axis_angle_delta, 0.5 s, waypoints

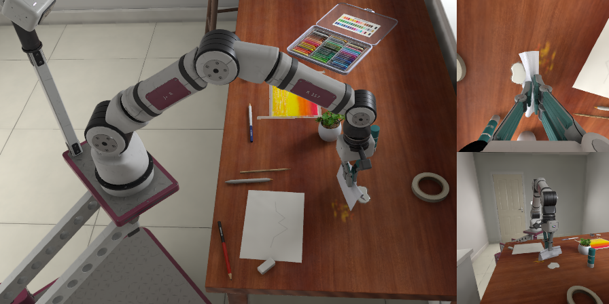R 751 -463 85, 0 0 -100, -88 48 0, 3. Camera -1 -1014 1162, 38 57 -73, 78 -62 -7

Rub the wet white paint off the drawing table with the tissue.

position: 1.8 -1.1 -2.0; gripper: 0.5
